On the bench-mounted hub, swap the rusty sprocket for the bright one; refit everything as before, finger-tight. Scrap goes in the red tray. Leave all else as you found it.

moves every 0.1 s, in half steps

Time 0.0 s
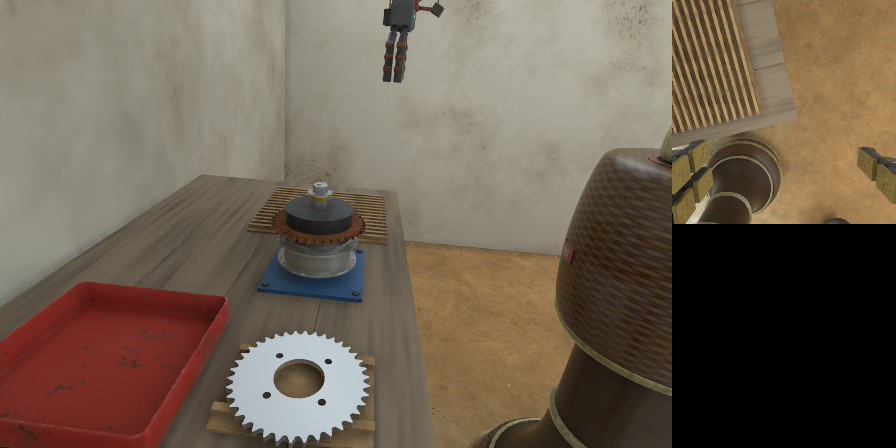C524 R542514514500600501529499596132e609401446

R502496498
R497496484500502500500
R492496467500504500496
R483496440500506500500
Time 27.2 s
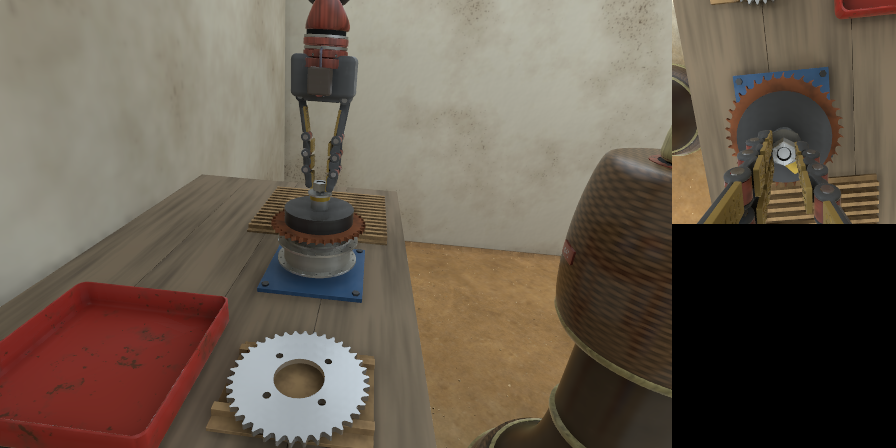C524 R498547400500600500400500505021e580412398

R502496502498380500500
R502496502498380502500
R502496502498380502500
R502496502498388502500
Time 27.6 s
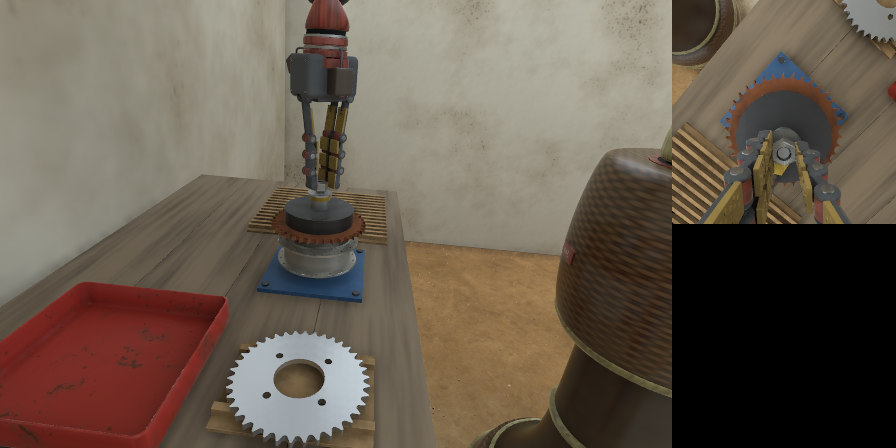C524 R497547400500600500429500429021e580412398

R502494502500426500500
R502492502
hold
Re488498502
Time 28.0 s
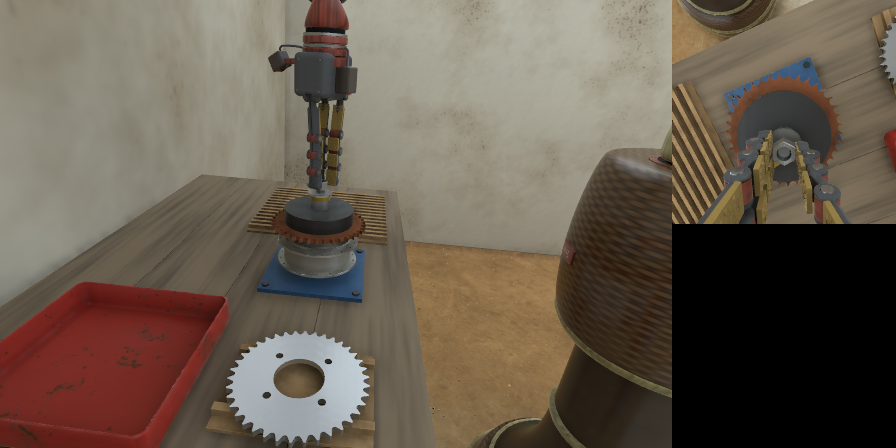C524 R497546400500600500456500410021e580412398

hold
hold
hold
hold
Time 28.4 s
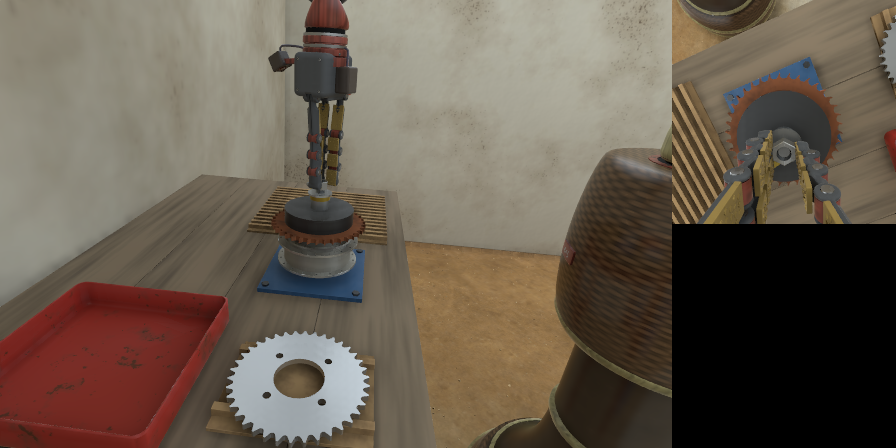C524 R497546400500600500455500410021e580411398

hold
R504484501
R502472500
R495460497500510500500
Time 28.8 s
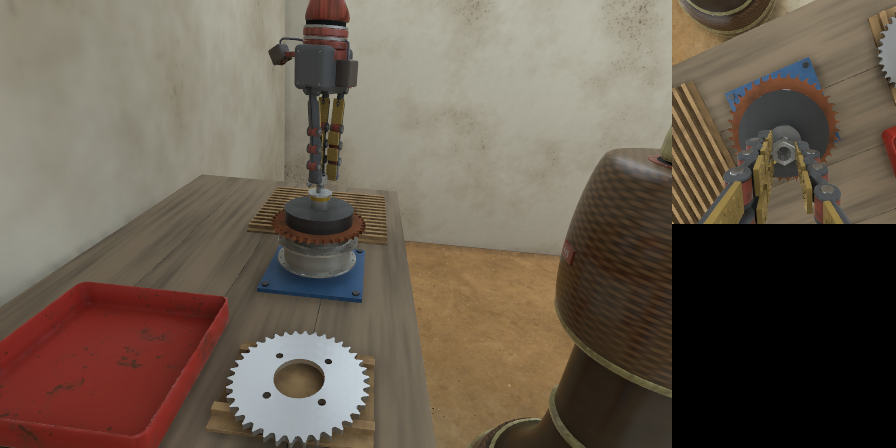C524 R497543400500600500455500411021e581410398

R486460492500522500500
R455480475500536500500
R428506458500546500500
R407526447500550500500
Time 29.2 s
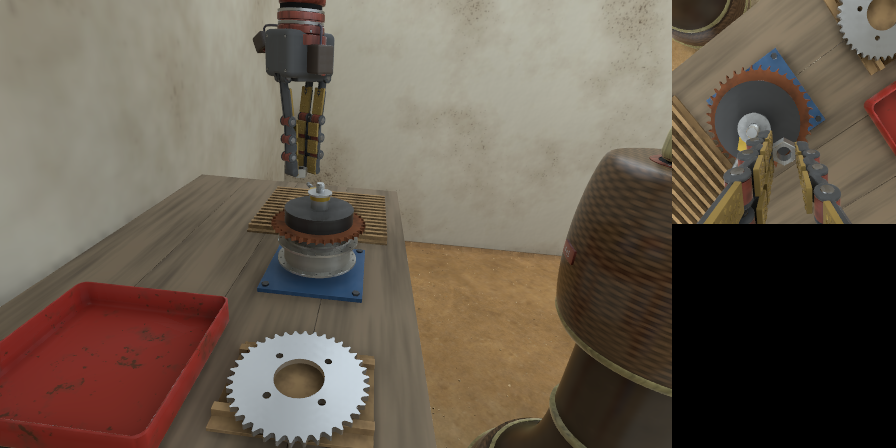C524 R487541394501600500433501426021e577414396

R401532446500552500500
R405536448500554502500
R412544451501558504500
R423562455501562504500
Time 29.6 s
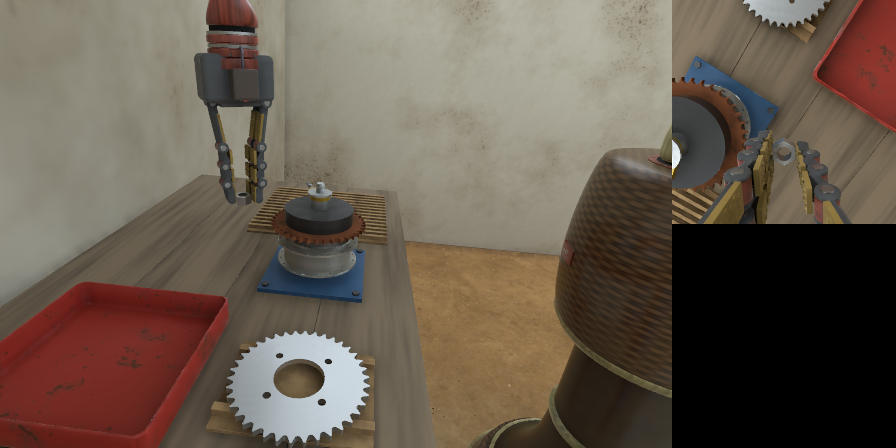C524 R467550383501600501410501457021e563431390

R434580461499564504500
R453600474498562502500
R471608485500560502500
R489608494500550502500
